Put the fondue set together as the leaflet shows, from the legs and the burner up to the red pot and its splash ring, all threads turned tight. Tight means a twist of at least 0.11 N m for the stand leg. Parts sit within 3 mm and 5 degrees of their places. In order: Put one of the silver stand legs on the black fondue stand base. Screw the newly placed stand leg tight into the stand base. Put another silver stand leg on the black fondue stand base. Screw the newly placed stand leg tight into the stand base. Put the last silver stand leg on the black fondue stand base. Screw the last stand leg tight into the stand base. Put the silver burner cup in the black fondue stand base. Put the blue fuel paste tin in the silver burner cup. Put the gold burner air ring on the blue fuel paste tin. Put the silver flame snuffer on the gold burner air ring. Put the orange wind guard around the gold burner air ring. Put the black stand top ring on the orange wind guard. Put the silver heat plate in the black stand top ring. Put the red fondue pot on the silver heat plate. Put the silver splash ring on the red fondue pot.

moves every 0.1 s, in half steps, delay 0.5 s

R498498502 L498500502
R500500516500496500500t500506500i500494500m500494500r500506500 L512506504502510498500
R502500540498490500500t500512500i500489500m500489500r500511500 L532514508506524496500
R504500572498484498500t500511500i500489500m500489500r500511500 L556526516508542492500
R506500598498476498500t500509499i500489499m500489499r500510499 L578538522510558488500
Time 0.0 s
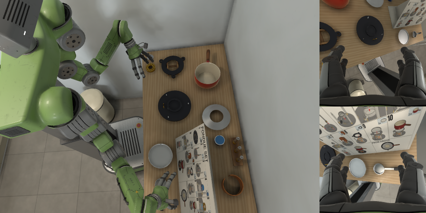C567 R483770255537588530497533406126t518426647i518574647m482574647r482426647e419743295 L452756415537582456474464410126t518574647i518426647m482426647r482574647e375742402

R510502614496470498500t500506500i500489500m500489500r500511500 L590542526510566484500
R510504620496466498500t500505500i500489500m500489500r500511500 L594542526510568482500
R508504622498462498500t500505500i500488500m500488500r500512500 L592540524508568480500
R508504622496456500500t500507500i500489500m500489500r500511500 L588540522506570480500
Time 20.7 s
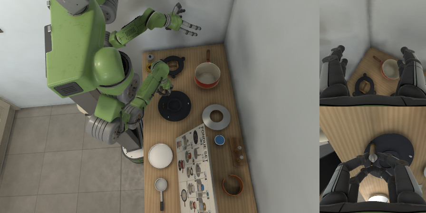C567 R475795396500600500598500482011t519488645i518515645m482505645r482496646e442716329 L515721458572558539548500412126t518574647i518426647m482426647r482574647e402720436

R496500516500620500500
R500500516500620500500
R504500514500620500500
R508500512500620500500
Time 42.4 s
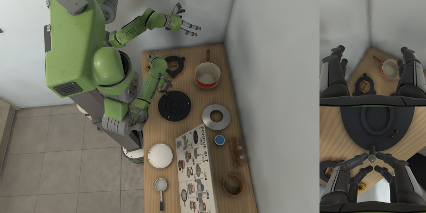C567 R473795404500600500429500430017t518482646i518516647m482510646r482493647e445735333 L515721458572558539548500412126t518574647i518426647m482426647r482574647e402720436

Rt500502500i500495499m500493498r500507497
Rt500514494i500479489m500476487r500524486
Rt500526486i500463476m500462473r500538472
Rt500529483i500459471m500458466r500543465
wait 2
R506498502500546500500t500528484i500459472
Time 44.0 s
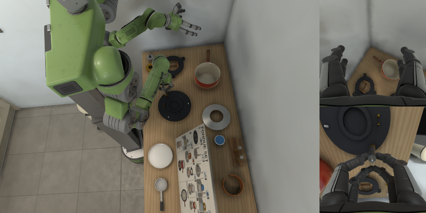C567 R477796406500600501401500510011t518486645i518513646m482505646r482496646e445737335 L515721458572558539548500412126t518574647i518426647m482426647r482574647e402720436

R506498486500566500500
R504498484498566500500
R502498484498566500500
R502498484500566500500
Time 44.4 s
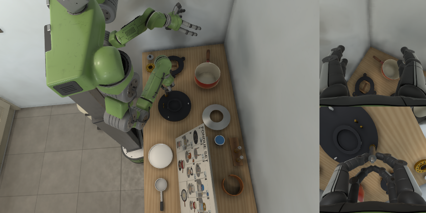C567 R479796404500600500429500570010t518486645i518513646m482505646r482496646e445739335 L515721458572558539548500412126t518574647i518426647m482426647r482574647e402720436

R500498484500566500500
R498498484500562500500
R498498488498538500500
R500498492498514500500
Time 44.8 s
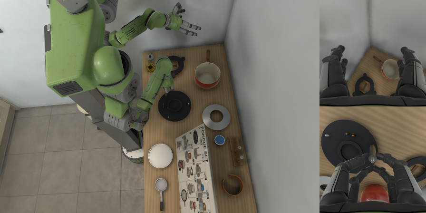C567 R480796402500600500472500596010t518487645i518513646m482505646r482496646e445740334 L515721458572558539548500412126t518574647i518426647m482426647r482574647e402720436

hold
hold
R500500498500500500500
hold
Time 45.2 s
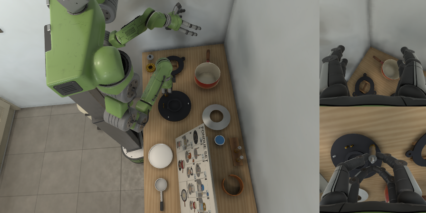C567 R480796400500600501517499599011t517487645i518513646m482505646r482496646e444741333 L515721458572558539548500412126t518574647i518426647m482426647r482574647e402720436

hold
Ri499458471
R500500500500500500500t502527485i499458471
Ri498458471
Rm500459467r500541466
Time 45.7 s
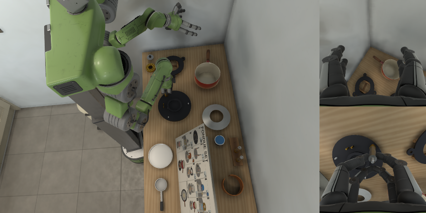C567 R480796400500600500520500598010t517487645i518513646m482505646r482496646e444741333 L515721458572558539548500412126t518574647i518426647m482426647r482574647e402720436

Rm500460467
Rt502526485i500460473m500462469r500538468
Rt501513494i500479490m500481488r500519488
Rt500499500i500499500m500503500r500497500
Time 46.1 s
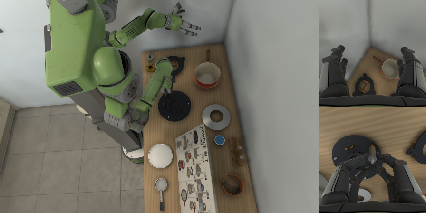C567 R480796401500600500519500598010t517486645i518513646m482505646r482496646e444741333 L515721458572558539548500412126t518574647i518426647m482426647r482574647e402720436

Ri500501500m500505500r500495500
R500500498t500499500i500501500m500506501r500495501
Rt500499500i500501500r500495501
Rt500497499i500502499m500504500r500496500
Rt501489500i500509500m500513500r500487500
Rt501490501i500511500m500514500r500485500
Rt501494501i500507500m500511500r500488500
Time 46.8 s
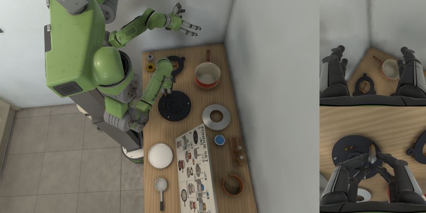C567 R480796401500600500519500598015t516484646i518515647m482509646r482492646e444741333 L515721458572558539548500412126t518574647i518426647m482426647r482574647e402720436

Rt501500501i500501500m500505500r500494500
Rt501503501m500501500
hold
Rr500501500
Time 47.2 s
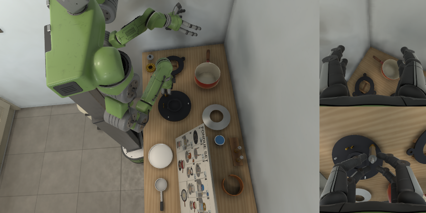C567 R480796400500600500520500598027t517477645i518520646m482517646r482484647e444741333 L515721458572558539548500412126t518574647i518426647m482426647r482574647e402720436

hold
Rm500499500
hold
hold
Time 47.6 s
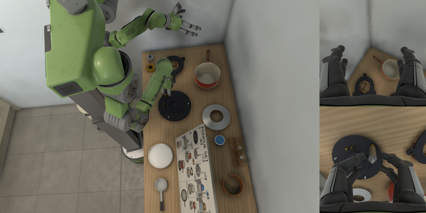C567 R480796400500600500520500598032t518476647i518524646m482525646r482475647e444741333 L515721458572558539548500412126t518574647i518426647m482426647r482574647e402720436

R500500498
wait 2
R498496498
R500474496
R502450494
R512436498498498500500
R528430502
R554426508500494500500
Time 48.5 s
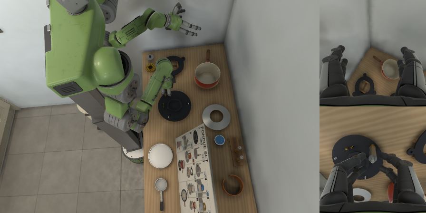C567 R481796400500600500520500598031t518477647i518523646m482524646r482476647e444741333 L515721458572558539548500412126t518574647i518426647m482426647r482574647e402720436

R576424512500492500500
R592426508498488500500
R598430500498484500500t500498500i500502500m500502500r500498500
R604444480500478500500
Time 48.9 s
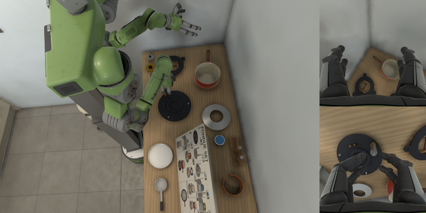C567 R482787400501600500519500598031t518477647i518523646m482524646r482476647e444739334 L515721458572558539548500412126t518574647i518426647m482426647r482574647e402720436

R606464458500470500500
R602484440500464498500
R596500426500460498500
R590514418500458498500
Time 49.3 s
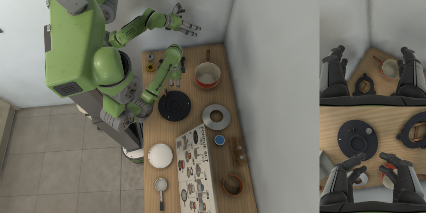C567 R497771401500600500513500599031t518477647i518523646m482524646r482476647e451732344 L515721458572558539548500412126t518574647i518426647m482426647r482574647e402720436

R586524414498456496500
R580530410498454496500
R576532408500452498500
R570534406500448498500
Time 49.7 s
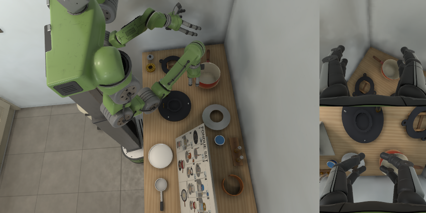C567 R520762394499600500493500600034t518475647i518525646m482526646r482474647e462724350 L515721458572558539548500412126t518574647i518426647m482426647r482574647e402720436

R568534402500444496500
R564534398500436496500
R558532396498428498500
R550530394498420498500
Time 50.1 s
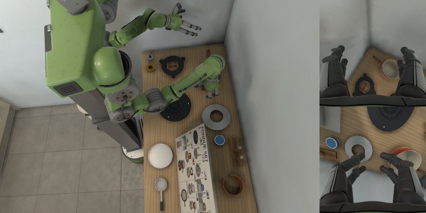C567 R539766376499600500461500592035t518475647i518525646m482526646r482474647e470723348 L515721458572558539548500412126t518574647i518426647m482426647r482574647e402720436

R544528392500414496500
R534526394500410496500
R526524398500406498500
R518520406498408498500
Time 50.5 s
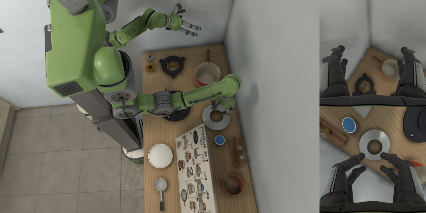C567 R554774354499600501427499568035t518475647i518525646m482526646r482474647e479722343 L515721458572558539548500412126t518574647i518426647m482426647r482574647e402720436

R514518416498416496500
R508512436500434498500
R504506458500454498500
R502504480498476498500
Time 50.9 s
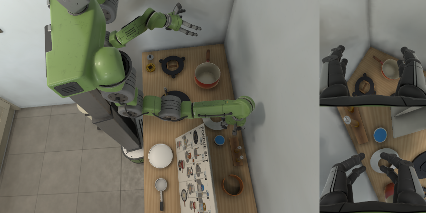C567 R564780331500600501401499513035t518475647i518525646m482526646r482474647e487719336 L515721458572558539548500412126t518574647i518426647m482426647r482574647e402720436

hold
R498498502
hold
hold
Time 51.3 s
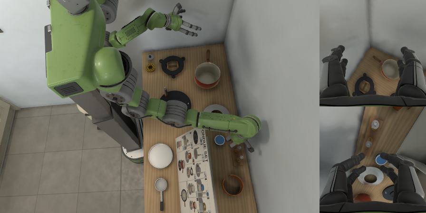C567 R568783313499600501411500454035t518475647i518525646m482526646r482474647e493716329 L515721458572558539548500412126t518574647i518426647m482426647r482574647e402720436

hold
hold
R496498502
hold
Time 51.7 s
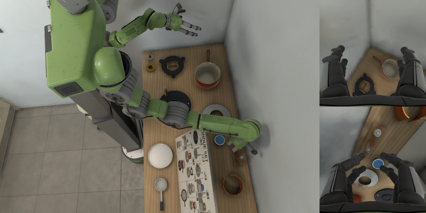C567 R568784310500600500416500445035t518475647i518525646m482526646r482474647e493716328 L515721458572558539548500412126t518574647i518426647m482426647r482574647e402720436

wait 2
R508514502
R516530504
R514536504
R508536502t500503500i500498500m500498500r500503500
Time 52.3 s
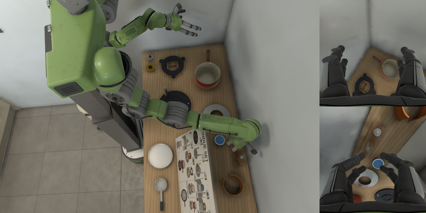C567 R568784310500600500416500445035t518475647i518525646m482526646r482474647e493716328 L515721458572558540548500412126t518574647i518426647m482426647r482574647e402720436

R500534500t500504499i500496499m500496499r500504499
R498528500t500509497i500488497m500488497r500513497
R498516500t500502500i500499500m500499500r500502500
Rt500498501m500501501r500498501
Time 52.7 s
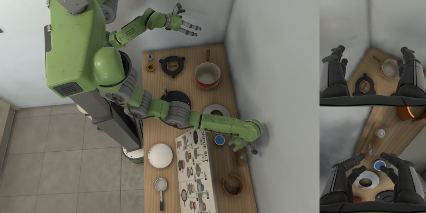C567 R570788311500600500416500445035t518475647i518525646m482526646r482474647e495716328 L515721458572558539548500412126t518574647i518426647m482426647r482574647e402720436

hold
Rt500502501i500499501m500499501r500502501
Rt500505500i500496500m500496500r500505500
Rt500506500i500496500
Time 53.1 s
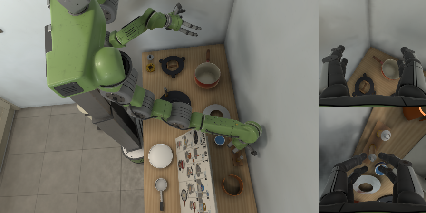C567 R571796311500600500416500445021t518481645i518519645m482519645r482482645e497718328 L515721458572558539548500412126t518574647i518426647m482426647r482574647e402720436

Rt500506500i500495500m500495500r500506500
Rt500506500i500496500m500496500r500505500
Rt500506500i500496500m500496500r500505500
Rt500500499i500501500m500495500r500506500
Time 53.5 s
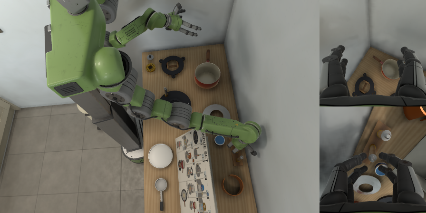C567 R571796311500600500416500445026t518480647i518521646m482521646r482479647e497718328 L515721458572558539548500412126t518574647i518426647m482426647r482574647e402720436

Rr500505500
Ri500500499m500496500r500505500
Rm500495500r500506500
hold
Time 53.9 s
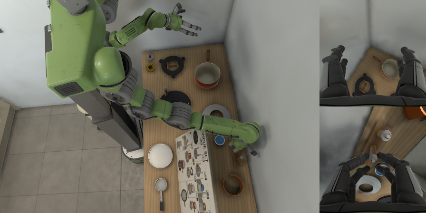C567 R571796311500600500416500445015t518486647i518517647m482516646r482486647e497718328 L515721458572558540548500412126t518574647i518426647m482426647r482574647e402720436

Rm500495500
Rm500495500
Rt500512495i500484494m500484492r500517491
Rt500523489i500468484m500469480r500533478
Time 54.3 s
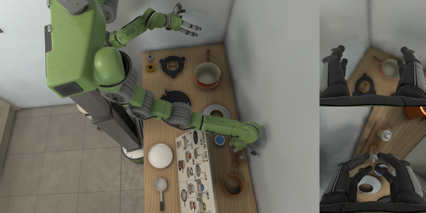C567 R571796311500600500416500445017t518485647i518518647m482511646r482492647e497718328 L515721458572558540548500412126t518574647i518426647m482426647r482574647e402720436

Rt500530482i500458473m500460468r500542465
Rr500541467
Rr500541467
hold
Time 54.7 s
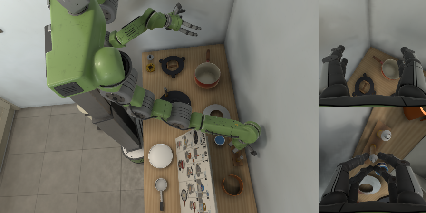C567 R571796311500600500416500445017t518485646i518518646m482507647r482494647e497718328 L515721458572558540548500412126t518574647i518426647m482426647r482574647e402720436

hold
R496474502
R494452508500498500500
R486450532500490500500
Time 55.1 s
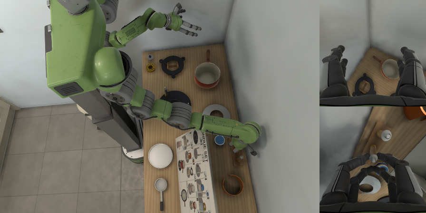C567 R571796311500600500416500445011t518489645i518515645m482505645r482496646e497718328 L515721458572558540548500412126t518574647i518426647m482426647r482574647e402720436

R474464560500480500500
R468476584500474500500
R464486598500470502500
R462494604500468502500
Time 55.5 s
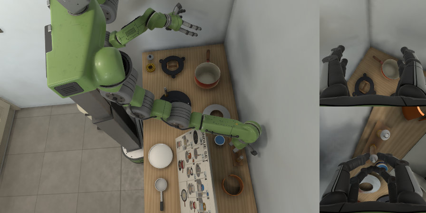C567 R571793311500600500416500445011t518489645i518516645m482505645r482496646e496718328 L515721458572558540548500412126t518574647i518426647m482426647r482574647e402720436

R462494602500468500500
R458492598500468500500
R454492598502468502500
R448492594502470502500
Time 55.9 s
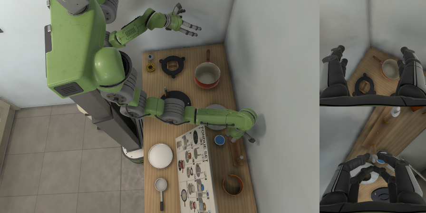C567 R566786325501600500426500433011t518489645i518516645m482505645r482496646e490718333 L515721458572558540548500413126t518574647i518426647m482426647r482574647e402720436

R440490590502472500500
R432490584502474500500
R426490578502476502500
R418490568500478502500
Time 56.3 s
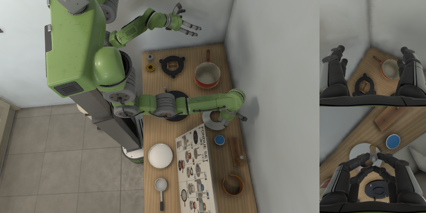C567 R557785347500600499444500417011t518489645i518516645m482505645r482496646e481721341 L515721458572558540548500413126t518574647i518426647m482426647r482574647e402720436

R412488558500478500500
R404492540502470500500
R396498522502460502500
R392504500500450502500e418488462 Le500502500
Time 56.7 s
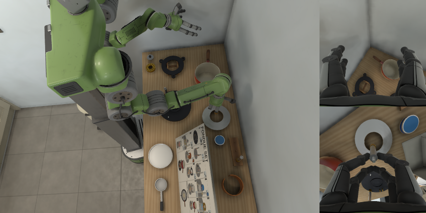C567 R544783366500600500463500407011t518489645i518516645m482505645r482496646e471722345 L515721458572558540548500412126t518574647i518426647m482426647r482574647e402720436

R394508482500442502500
R398512468502436502500e414494448
R402516460500432502500e414510444 Le502504500
R404518452500430502500
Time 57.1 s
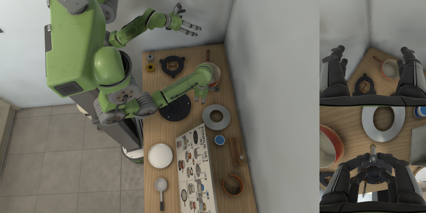C567 R524781377501600500483500401011t518489645i518516645m482505645r482496646e457723344 L515721458572558539548500412126t518574647i518426647m482426647r482574647e402720436

R408518448500430502500
R412520446500432502500
R420518448500436500500
R438514458500448500500
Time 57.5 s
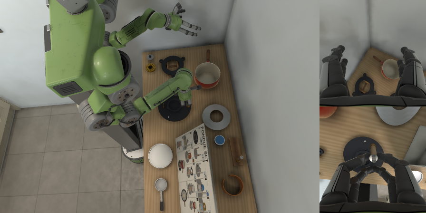C567 R502783373500600500528500404011t518489645i518516645m482505645r482496646e439721334 L515721458572558539548500412126t518574647i518426647m482426647r482574647e402720436

R458510472498464502500
R480504486498482502500
hold
hold
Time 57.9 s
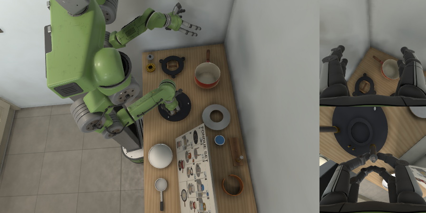C567 R482787362500600500572500430011t518489645i518516645m482505645r482496646e420720321 L515721458572558539548500412126t518574647i518426647m482426647r482574647e402720436

hold
hold
hold
R500500500
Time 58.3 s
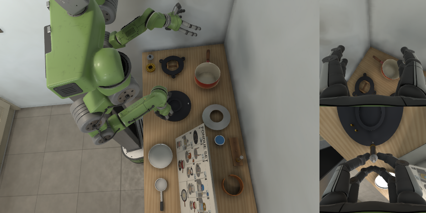C567 R474789356500600500586500449011t518489645i518516645m482505645r482496646e410721315 L515720458572557539548500412126t518574647i518426647m482426647r482574647e402720436

R502502500
hold
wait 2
R500500502
R502504504
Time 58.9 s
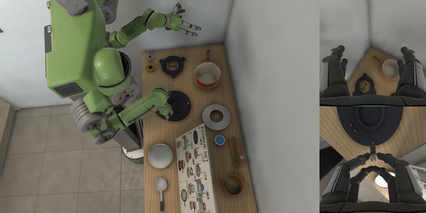C567 R474789356500600500586500448011t518489645i518516645m482505645r482496646e410721315 L515720458572558539548500412126t518574647i518426647m482426647r482574647e402720436

R504506506
R504506508
R504506508502500498500
R506508506
R504508506
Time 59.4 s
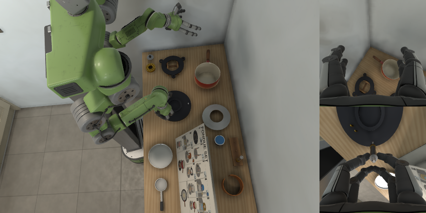C567 R475789357500600500586500448011t518489645i518516645m482505645r482496646e410721316 L515721458572558539548500412126t518574647i518426647m482426647r482574647e402720436

R502508504
R500510502
R500510502
R498510502
